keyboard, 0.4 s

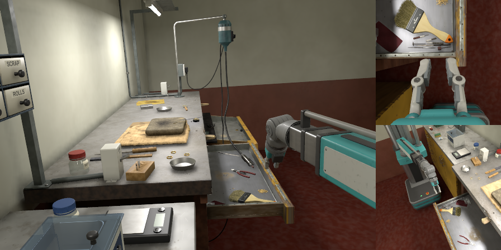R 263 413 1035, 0 83 56, 100 0 1, 20. Camera 605, -2 24 97, 100 6 0

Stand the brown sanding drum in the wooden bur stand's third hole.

> f38
